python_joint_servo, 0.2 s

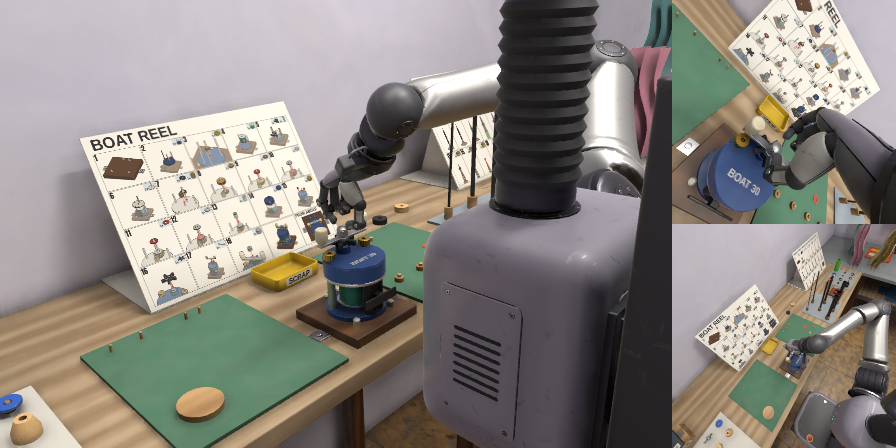R joints 148 60 53 137 -97 -72 78, 408 -129 132, 0 0 -100, 100 -7 0, 14, tips 14 21 90, 14 58 91, 5 36 63, -8 34 56. Torso joints 598. Base. Camera -158 409 429, 69 -64 -35, -69 -72 -5
arm.servo_j([2.583, 1.053, 0.933, 2.393, -1.693, -1.265, 1.361])
arm.gripper.move(0.014)
arm.move_thumb(0.014, 0.021, 0.090)
arm.move_index(0.014, 0.058, 0.091)
arm.move_middle(0.005, 0.036, 0.063)
arm.move_ring(-0.008, 0.034, 0.056)
torso.move(0.598)
base.move(0.000, 0.000, 0.000)

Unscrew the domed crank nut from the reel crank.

arm.servo_j([2.562, 1.056, 0.910, 2.412, -1.737, -1.247, 1.387])
